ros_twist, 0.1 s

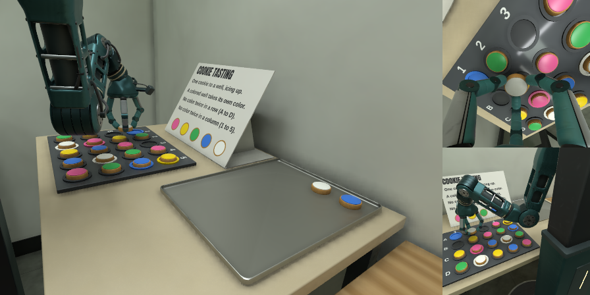R 239 312 64, 0 -1 -100, -94 -35 0, 40, tips 0 -28 152, 24 14 152, -24 14 152. Base. Camera 91 -558 296, 48 81 -33, 87 -49 5

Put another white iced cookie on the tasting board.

twist: {linear: {x: -0.065, y: 0.162, z: -0.039}, angular: {x: 0.00, y: 0.00, z: 0.34}}
gripper: {position: 0.025}
thumb: {thumb_x: 0.000, thumb_y: 0.000, thumb_z: 0.000}
index: {index_x: 0.003, index_y: -0.009, index_z: -0.002}
middle: {middle_x: 0.000, middle_y: 0.000, middle_z: 0.000}
cmd_vel: {linear: {x: 0.000, y: 0.000}, angular: {z: 0.00}}
